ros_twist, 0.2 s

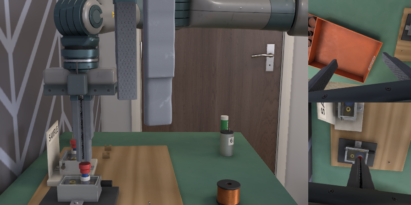R 735 -131 111, 0 0 -100, -96 28 0, 2. L 697 176 268, 0 0 -100, 0 -100 0, 128. Base. Camera 790 563 338, -27 -95 -18, -96 27 0

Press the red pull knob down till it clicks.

right_twist: {linear: {x: 0.000, y: -0.001, z: -0.003}, angular: {x: 0.00, y: 0.00, z: 0.00}}
right_gripper: {position: 0.000}
left_twist: {linear: {x: 0.000, y: 0.000, z: 0.000}, angular: {x: 0.00, y: 0.00, z: 0.00}}
left_gripper: {position: 0.128}
cmd_vel: {linear: {x: 0.000, y: 0.000}, angular: {z: 0.00}}
